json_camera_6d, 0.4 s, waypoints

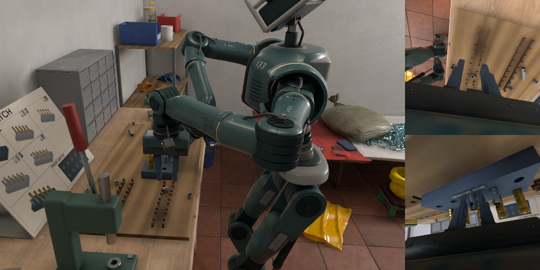R -110 57 1138, -65 57 49, -31 39 -87, 23. L -92 107 862, -2 90 43, -100 -5 5, 32. Base. Camera 598, 3 -91 -42
{"right": {"position": [-0.110, 0.057, 1.138], "rotation": [0.690, 0.720, 0.077, -0.312, 0.391, -0.866], "gripper": 0.023}, "left": {"position": [-0.092, 0.107, 0.862], "rotation": [-0.065, 0.424, -0.903, -0.998, -0.047, 0.050], "gripper": 0.032}, "base": [0.000, 0.000, 0.000]}

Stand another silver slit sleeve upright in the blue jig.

{"right": {"position": [-0.102, 0.017, 1.125], "rotation": [0.691, 0.719, 0.077, -0.311, 0.392, -0.866], "gripper": 0.023}, "left": {"position": [-0.092, 0.107, 0.862], "rotation": [-0.068, 0.437, -0.897, -0.997, -0.051, 0.051], "gripper": 0.032}, "base": [0.000, 0.000, 0.000]}
